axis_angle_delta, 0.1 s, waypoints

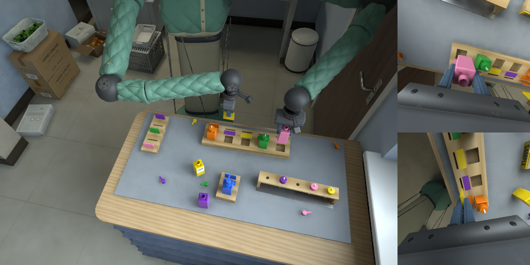R 570 172 174, 0 0 -100, 98 -20 0, 4. L 675 404 175, 0 -1 -100, -19 -98 1, 39. Base. Camera 1351 108 1159, -56 -6 -82, -3 100 -5

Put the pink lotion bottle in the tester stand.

right position: 0.2 0.3 -2.7; rotation: 0.67 -0.72 0.18 0.3; gripper: 0.0
left position: -0.2 0.8 -4.5; rotation: 0.07 0.04 1.00 4.2; gripper: 3.6
base: 0.0 0.0 0.0
